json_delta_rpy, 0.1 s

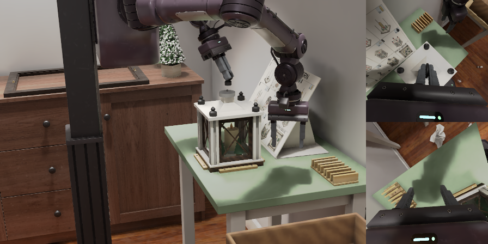R 461 -290 133, 0 0 -100, -89 45 0, 66. L 357 -47 289, 34 -36 -87, -73 -68 -1, 7. Base. Camera -124 -1646 682, 19 93 -31, 98 -21 -4

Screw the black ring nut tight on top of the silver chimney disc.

{"right": {"position": {"x": 0.2, "y": 0.5, "z": 0.1}}, "left": {"position": {"x": -0.5, "y": 0.2, "z": -2.4}, "grip": 0.00}}
